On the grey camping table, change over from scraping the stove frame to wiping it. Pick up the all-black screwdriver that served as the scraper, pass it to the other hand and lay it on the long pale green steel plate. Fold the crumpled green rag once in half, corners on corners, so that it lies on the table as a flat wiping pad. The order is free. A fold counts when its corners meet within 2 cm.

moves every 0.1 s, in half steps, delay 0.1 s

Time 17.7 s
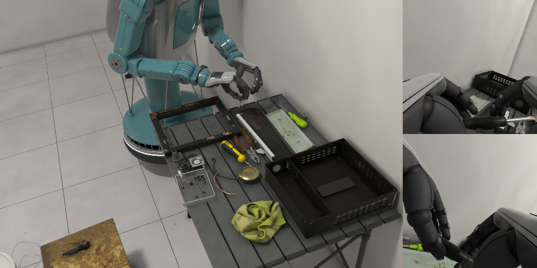C538 R516695548562577482568436464015t515528625i520556626m504558625e406675598 L520696559483553417404512527021t515472624i521435625m504438625e492683677

Lt500497500i500504500m500505500
Lt500499500i500504500m500505500
Lt500501500i500504500m500500499
Li500504500m500499499
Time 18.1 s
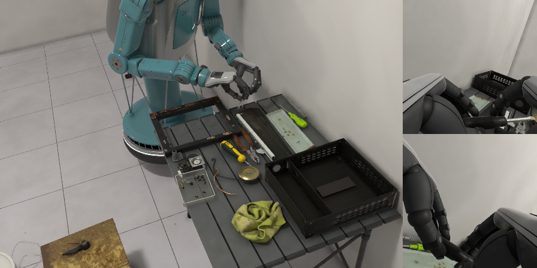C538 R516695548562577482568436464015t515528625i520556626m504558625e406675598 L520696559483553417404512527016t515471624i521440625m504442626e492683677

Li500504500
Lt500495499i500502499m500502500
Lt501485496i500507497m500505498
Lt502476493i499512495m500508497
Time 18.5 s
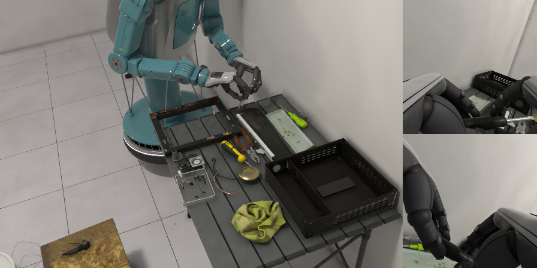C538 R516695548562577482568436464015t515528625i520556626m504558625e406675598 L520696559483553417404512527015t515472624i521442625m504442625e492683677

Lt502476492i499514494m500508497
Li499515494
hold
Lt502484495i499511496m501505498
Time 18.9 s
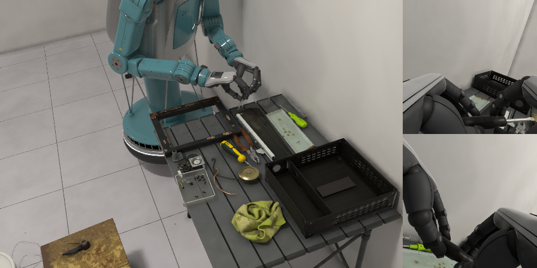C538 R516695548562577482568436464014t515528625i520556626m504558625e406675598 L520696559483553417404512527011t515469624i522442625m503444625e492683677

Lm501504498
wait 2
Rt501507498i500495498m500499499
Rt499500500i500499500m500499500
Rt500499500i500501500m500501500
Rt500499500i500502500m500502500
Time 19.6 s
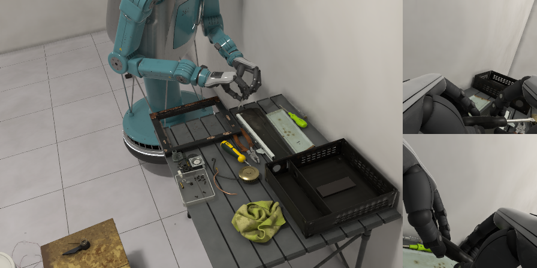C538 R516695548562577482568436464017t515526625i521557626m504558625e406675598 L520696559483553417404512527011t515469624i522442625m504443625e492683677

Rt500498500i500502500m500503500
Rt500498500i500503500m500503500
Rt500494499i500512499m500510500
Ri500512499m500510500
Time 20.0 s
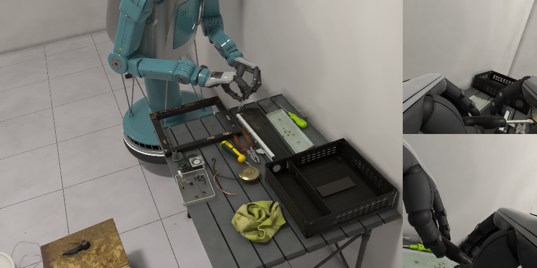C538 R516695548562577482568436464022t515524625i521560626m504562625e406675598 L520696559483553417404512527011t515469624i522442625m504444625e492683677

Rt500497500m500508500
Rt500501500
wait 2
Rt500501500
hold
R496496494
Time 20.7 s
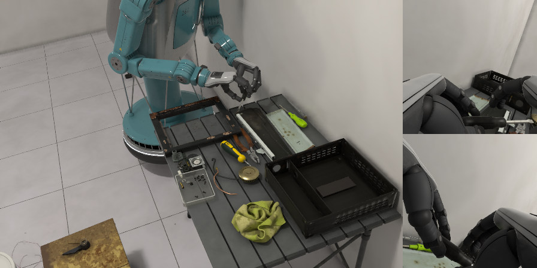C538 R516695548562577482568436464035t515522624i521571625m504571625e406675598 L520696559483553417404512527011t515469624i522442625m504444625e492683677

R487490487
R476480472
R464470453500502502500
R466476433503504508500e479498442 L520512496500492500500e501500494
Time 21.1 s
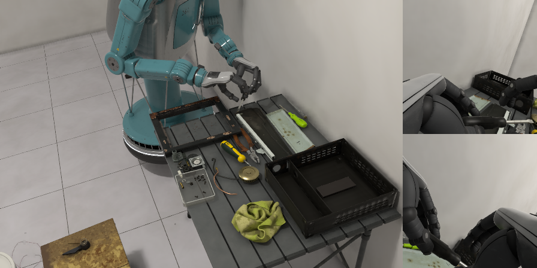C538 R512692544562577482569436464035t515522624i521571625m504571625e403674596 L520696559483553417404512527011t515469624i522442625m504444625e492683677

R485494413505510516500e501510420 L553536489500478500500e508496477
R499510398506514522500e522516404 L579556485500466500500e519492462
R505514391504516524500e536516407 L587562483500464500500e528486451
R505512391504514526500e547514416 L587560483500464500500t503482494i499513495m500506497e539480444
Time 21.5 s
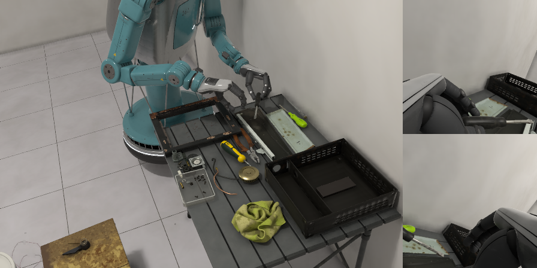C538 R509691526551584481573446457035t515522624i521571625m504571625e403675580 L532704557497553415401512510011t515469624i522442625m504444625e494682673

R505510391504514526500e553510419 L585560483500462500500t503480493i499515494e551472434
R501508392506516524500 L567552488500470500500t503477492i498516493m501507497e551470441
R499504394506516522500 L536540495500484500500t502484495i498512495m501505498e537478463
R495498394508518519500 L510530499t502485495m500504498e523488482
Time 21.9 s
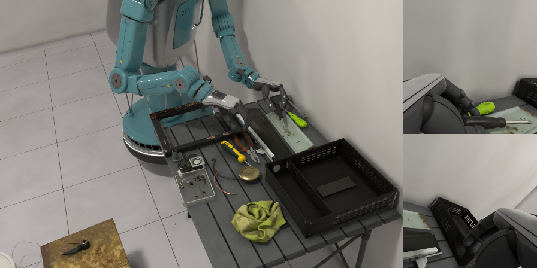C538 R509694503533592481576462447035t515522624i521571625m504571625e413677562 L548716554516552416401512488011t516469624i521442625m504444625e504677661

R491492392511522517500 L500520500i500512496m500504498e513494493
R491492416509518511500 L500512500500500500500e510496497
R495494460504510506500
hold
